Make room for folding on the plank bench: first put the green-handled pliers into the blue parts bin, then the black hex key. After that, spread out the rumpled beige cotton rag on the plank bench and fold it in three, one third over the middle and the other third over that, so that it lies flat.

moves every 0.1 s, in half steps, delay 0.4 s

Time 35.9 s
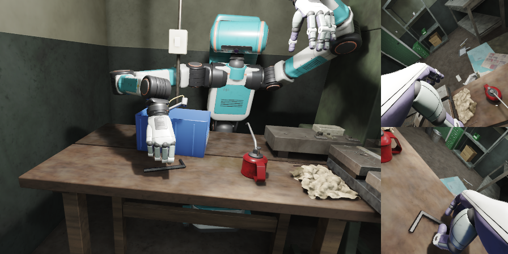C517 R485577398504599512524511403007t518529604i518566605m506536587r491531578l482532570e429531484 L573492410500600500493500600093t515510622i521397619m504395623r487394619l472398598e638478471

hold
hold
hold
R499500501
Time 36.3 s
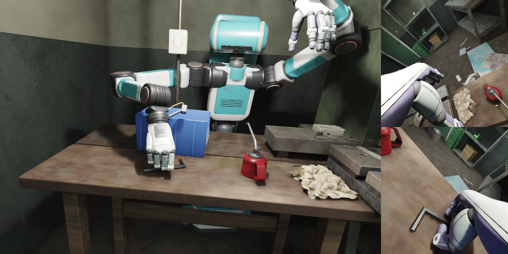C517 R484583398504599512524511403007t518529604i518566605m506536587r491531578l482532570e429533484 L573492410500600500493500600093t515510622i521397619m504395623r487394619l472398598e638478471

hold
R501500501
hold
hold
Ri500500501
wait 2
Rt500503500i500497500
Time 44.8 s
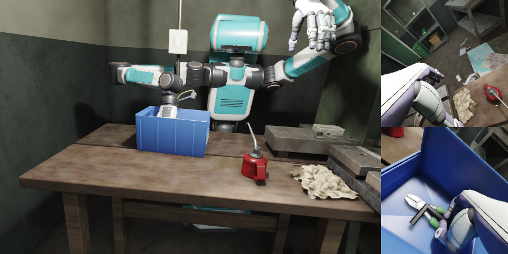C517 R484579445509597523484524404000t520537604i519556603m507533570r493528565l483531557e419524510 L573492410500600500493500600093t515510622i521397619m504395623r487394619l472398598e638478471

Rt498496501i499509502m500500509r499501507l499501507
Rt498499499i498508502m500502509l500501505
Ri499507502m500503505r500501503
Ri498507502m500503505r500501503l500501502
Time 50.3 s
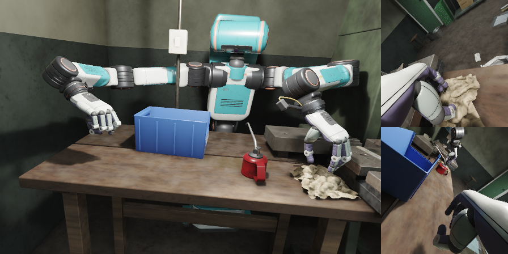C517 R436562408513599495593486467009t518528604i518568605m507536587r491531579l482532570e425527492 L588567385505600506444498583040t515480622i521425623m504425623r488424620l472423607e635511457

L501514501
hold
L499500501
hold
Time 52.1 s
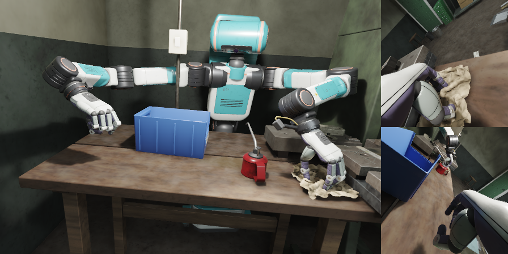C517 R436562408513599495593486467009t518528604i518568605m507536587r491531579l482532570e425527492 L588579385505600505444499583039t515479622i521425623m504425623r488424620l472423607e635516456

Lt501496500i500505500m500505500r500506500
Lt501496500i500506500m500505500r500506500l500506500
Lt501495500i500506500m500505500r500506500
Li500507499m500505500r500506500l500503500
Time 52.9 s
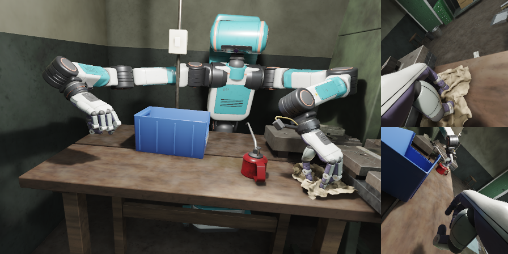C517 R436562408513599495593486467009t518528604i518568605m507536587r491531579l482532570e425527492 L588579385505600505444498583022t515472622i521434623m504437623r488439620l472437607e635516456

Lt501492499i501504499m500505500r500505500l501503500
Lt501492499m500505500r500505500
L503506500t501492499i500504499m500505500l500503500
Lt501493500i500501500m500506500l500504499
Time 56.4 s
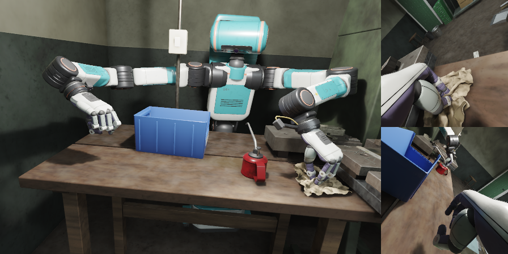C517 R436562408513599495593486467009t518528604i518568605m507536587r491531579l482532570e425527492 L588579385505600505444498583000t514461623i521448620m504450624r487452619l472450606e635516456

L496444499
L492432500e494464503
L492424500e493458504
L492422500e489458503
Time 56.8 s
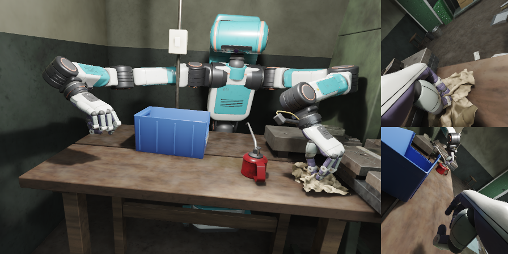C517 R436562408513599495593486467009t518528604i518568605m507536587r491531579l482532570e425527492 L588574385505600506444498583000t514461623i521448620m504450624r487452619l472450606e635515456

L492442500e492472503
L494464500
L499484501
hold
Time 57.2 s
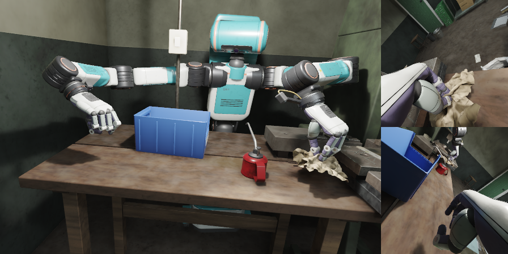C517 R436562408513599495593486467009t518528604i518568605m507536587r491531579l482532570e425527492 L587559385505600505444498583000t514461623i521448620m504450624r487452619l472450606e634507457

hold
hold
hold
hold
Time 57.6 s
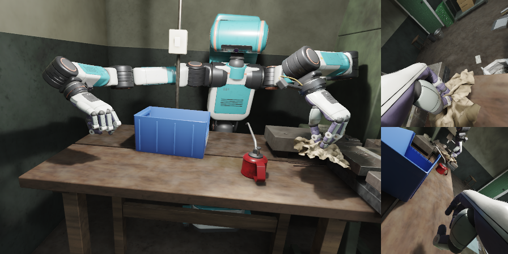C517 R436562408513599495593486467009t518528604i518568605m507536587r491531579l482532570e425527492 L586552385505600506444498583000t514461623i521448620m504450624r487452619l472450606e633503457

hold
hold
hold
hold
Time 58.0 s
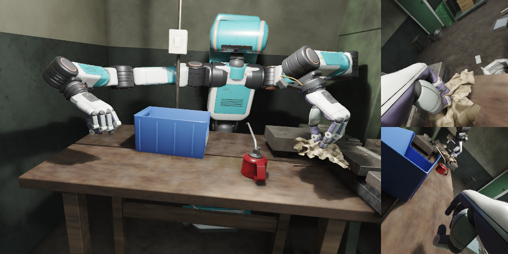C517 R436562408513599495593486467009t518528604i518568605m507536587r491531579l482532570e425527492 L586552385505600506444498583000t514461623i521448620m504450624r487452619l472450606e633503457

L492490500500504500500
L479478499499510501500
L458460499499518501500
L439448498499526501500
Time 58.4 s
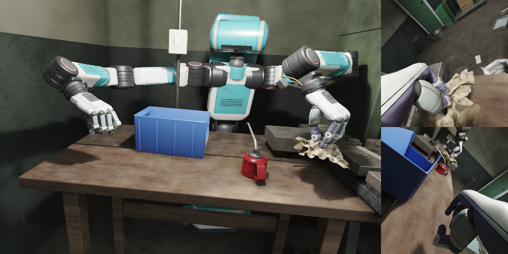C517 R436562408513599495593486467009t518528604i518568605m507536587r491531579l482532570e425527492 L586552385505600506444498583000t514461623i521448620m504450624r487452619l472450606e633503457

L425446498499532501500
L419452498499534501500e462478494
L426466499500536503500e464480494
L436480501501536501500e473494494
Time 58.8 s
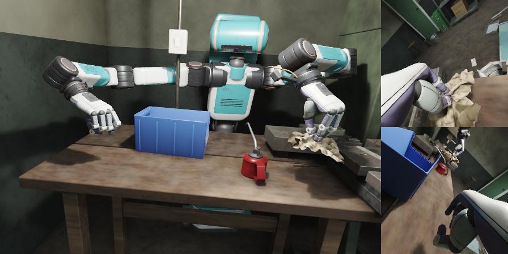C517 R436562408513599495593486467009t518528604i518568605m507536587r491531579l482532570e425527492 L579546385505600505453498588000t514461623i521448620m504450624r487452619l472450606e631501457

L441486502500536503500e480500495
L439494501500536503500
L438498502501536501500
L436502503500536500500
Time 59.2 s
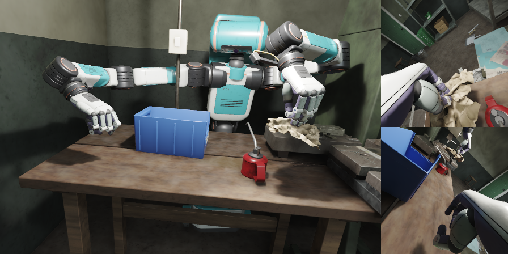C517 R436563408513599495593486467009t518528604i518568605m507536587r491531579l482532570e425527492 L562537384505600503478498597000t515461623i521448620m504450624r487452619l472450606e623497455

L435500502499536501500
L435500502500536503500
L438500502500536503500
L438504502501536501500
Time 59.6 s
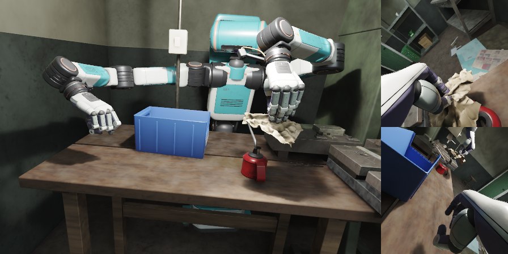C517 R436562408513599495593486467009t518528604i518568605m507536587r491531579l482532570e425527492 L549536384505600503505497600000t515461623i521448620m504451624r487452619l472450606e617498454

L438506505501536501500e462512494
L439508506500536503500e466514495
L442514506500536503500e466520495
L439522509501536501500e462524497
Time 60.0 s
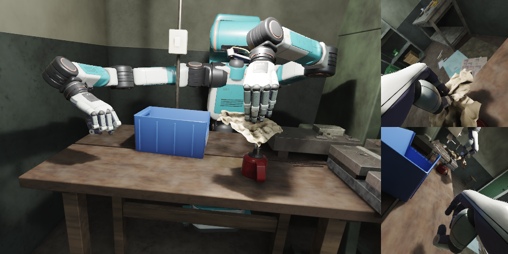C517 R436562408513599495593486467009t518528604i518568605m507536587r491531579l482532570e425527492 L534536384504600502533497594000t515461623i521448620m504451624r487452619l472450606e610501452

L431534515501536501500e452528496
L423548521500536503500e446534496
L423562524500536503500
L427570528500534500500
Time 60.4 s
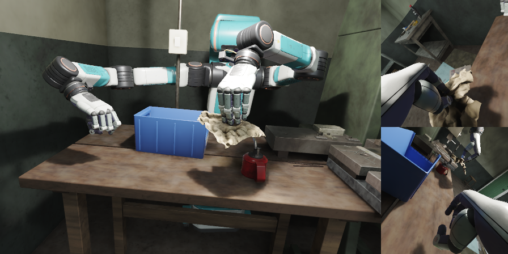C517 R436563408513599495593486467009t518528604i518568605m507536587r491531579l482532570e425527492 L521539385504600502558496582000t515461623i521448620m504451624r487452619l472450606e601504450

L436570527500532500500
L446566523501530501500e455532507
L462558517501520501500e469520507
L476546511499510501500
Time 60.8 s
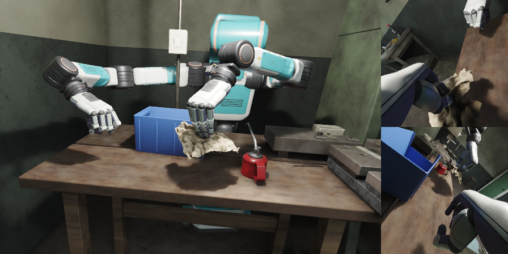C517 R436562408513599495593486467009t518528604i518568605m507536587r491531579l482532570e425527492 L504551390503600502578496563000t515461623i521448620m504451624r487452619l472450606e590512450

L486542509499504501500
L492542506
L495542506
L497540506
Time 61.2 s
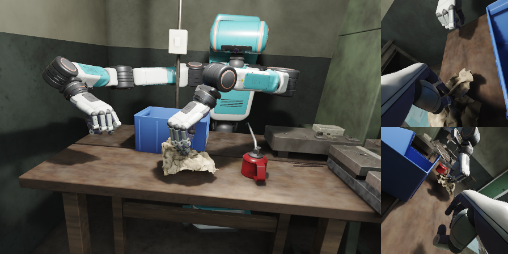C517 R436563408513599495593486467009t518528604i518568605m507536587r491531579l482532570e425527492 L493565394503600502588496547000t515461623i521448620m504451624r487452619l472450606e580520451

L499534504
L500526503
L500516503
hold
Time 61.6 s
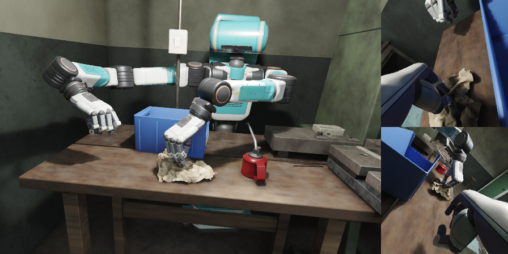C517 R436562408513599495593486467009t518528604i518568605m507536587r491531579l482532570e425527492 L491575396503600502589497546000t516461623i521448620m504451624r487452619l472450606e579525452

hold
hold
hold
hold
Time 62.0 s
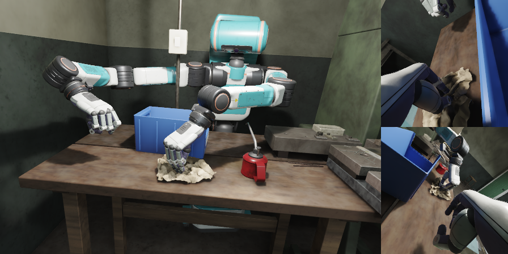C517 R436562408513599495593486467009t518528604i518568605m507536587r491531579l482532570e425527492 L491579396503600501589497546000t515461623i521447620m504451624r487453619l472450606e579528452

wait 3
Lt502479491i500508497m500503498r499495501l499496501
Lt500504500i501486503m499482503r498480504l495482502
Lt499533502i501467503m499461503r497461503l497460497
Lt499545500i500457500m500451500r499459500l500462495
Lt500546497m501454498r501468497
Lt500530494i499482497m501464495r503483497l503491497
Lt503518493m501474493r502492498l502493497
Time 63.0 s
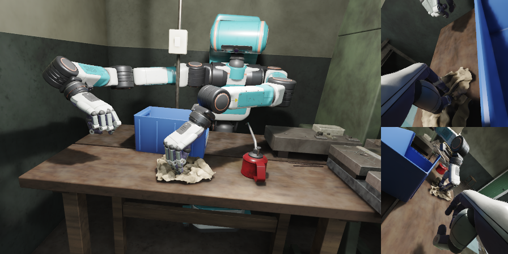C517 R436562408513599495593486467009t518528604i518568605m507536587r491531579l482532570e425527492 L491579396503600501589497546002t516461622i521441622m504447623r486441622l469439608e579528452

Lt501510495m500482495
L501504501t500500501i500504501m500503501r500500499l501498499
L501504501t499490504i500506502m499515504r500504499l500503501
L501506501t499488505i500506502m499517504r500508500l500506503
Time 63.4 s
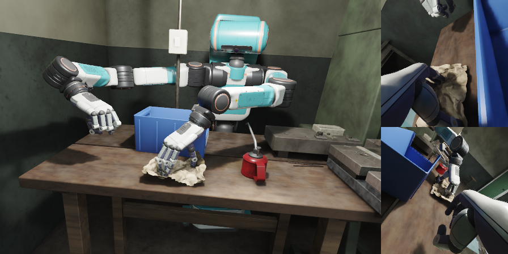C517 R436562408513599495593486467009t518528604i518568605m507536587r491531579l482532570e425527492 L491579396502600501589498546091t515508622i521402621m505401622r487402621l471407603e579528452

L503510500t500492502
Lt500496500r500505500
Lt500498500i500499500l501502501
Lt500499500r500502500
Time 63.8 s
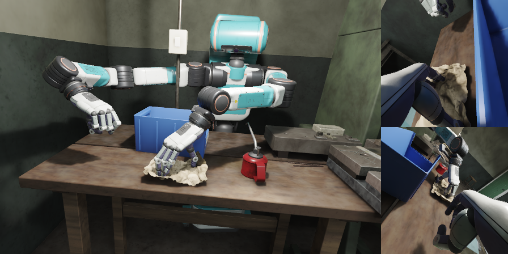C517 R436562408513599495593486467009t518528604i518568605m507536587r491531579l482532570e425527492 L491579396502600501589498546093t515509622i521404621m504395621r487402619l472404601e579529452

Lr500502500l500502501
Lt500501500
hold
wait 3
Lt500501500
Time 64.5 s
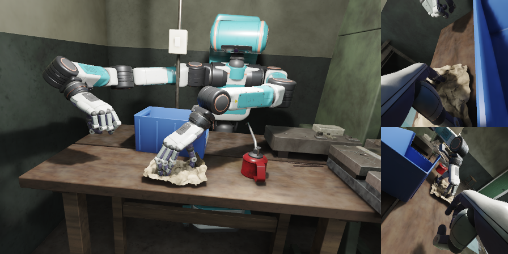C517 R436562408513599495593486467009t518528604i518568605m507536587r491531579l482532570e425527492 L491579396502600500589498546087t515505623i521406622m504401622r487411619l472411604e579529452

Li500499500
hold
hold
hold
L504514501
hold
L504512501
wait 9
L506502500
L506490500
L504468501
L501446501t500499499i500495499m500495500r500488500l500492497
L507440501
L518444501501504499500l500492496
L542450501501514499500
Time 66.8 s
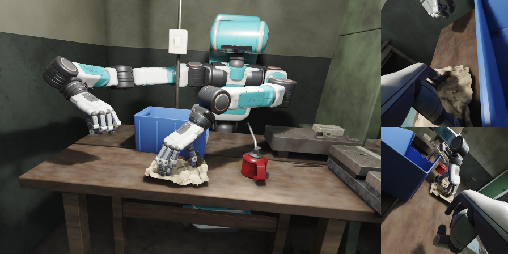C517 R436563408513599495593486467009t518528604i518568605m507536587r491531579l482532570e425527492 L491579396502600501589497546085t515506623i521406622m504405623r487411619l472411604e579528452

L560458504501522496500t500501500e549478491
L569466502501524496500e555472491
L564474502503524497500e549476494
L548482501503518497500
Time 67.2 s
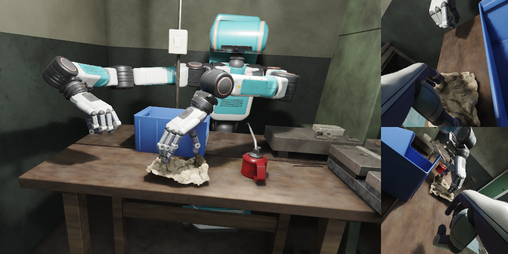C517 R436562408513599495593486467009t518528604i518568605m507536587r491531579l482532570e425527492 L493567396503600502589496545088t515504622i521401621m504400623r487400620l472403601e581522451

L528488502501510499500
L514494502
hold
hold
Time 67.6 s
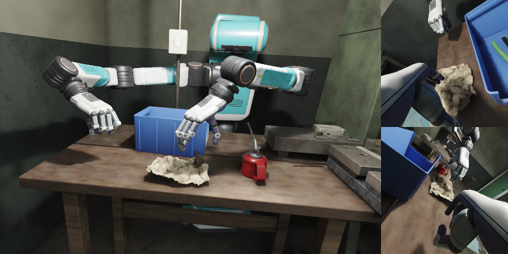C517 R436562408513599495593486467009t518528604i518568605m507536587r491531579l482532570e425527492 L507559397506600502596494529089t515505622i521401621m504400623r487399620l472401600e592517449

hold
Rt504502501i500502501m499500501
Rt524514503i498519507m498510516r500503506l500501502
Rt542531497i500542506m496547536r497522529l497506514
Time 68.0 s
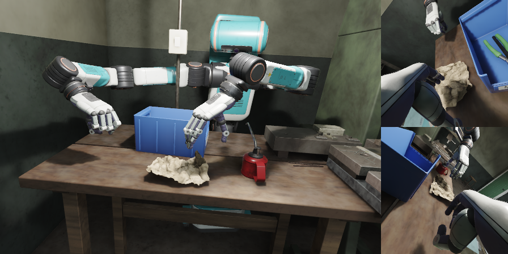C517 R436562408513599495593486467009t518528604i518568605m507536587r491531579l482532570e425527492 L511558397506600502597493525089t515505622i521401621m504400623r487399620l472401600e596517449

Rt544547484i503558494m499586526r493571537l487536531
Rt524555472i506548484m503597497r492596514l478573519
Rt499549470i508530482m499570476r495585486l481579495
Rt486531480i507513489l487552481
Rt487514492i504506494m498511490r500516486l498521484
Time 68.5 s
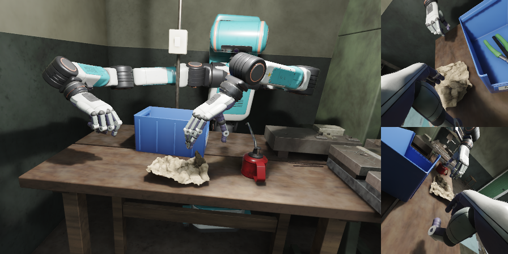C517 R436562408513599495593486467013t541540608i517588613m505547605r490536589l481533574e425527492 L511558397507600502597493525089t515505622i521401621m504400623r487399620l472401600e595517449

Rt493504500i502503497r500506493l501506494
R504502501500498500500m500502498 L499500501500502500500
R511508500500496497500 L497504506501506499500
R525520499498494493500t501499500i500500499m500501499 L495510514501512496500
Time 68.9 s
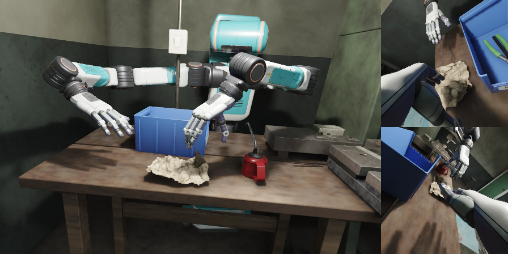C517 R436562408513599495593486467026t563600575i525637596m505646601r483635599l460614587e425527492 L511558397507600502597493525089t515505622i521401621m504400623r487399620l472401600e595517449

R540534499497490489500t500500499i500501499 L489516523503518494500
R552546500495486485500i500500499 L487520526503522494500
R562554498495484482500 L489526523501524493500
R564558497495484482500i500499501 L492528520503518494500
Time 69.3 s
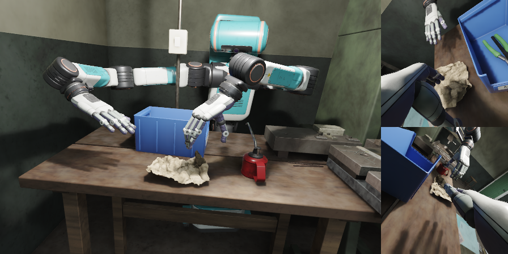C517 R437563408514599495594485468026t556604575i527640592m505649597r483641592l460620581e425528492 L511558397507600502597493523089t515505622i521401621m504400623r487399620l472401600e595517449

R559556498495484482500e514526483 L493528516501510496500
R547550497495488485500e514522483 L499532510
R528542499498492490500 L502536507500502500500
R516540501 L504538504
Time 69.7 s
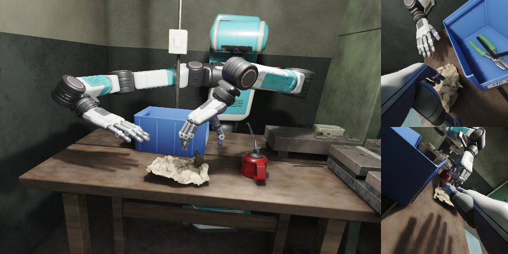C517 R449573407525597494594474478026t556604574i527640592m505650597r483641592l461620581e426533491 L509563402512599502599488507089t515505622i521401621m504400623r487399620l472401600e591520449

R510538501 L506538503
R504532501 L507532501
R500526500499500499500 L504526501
R500518500 L503518500
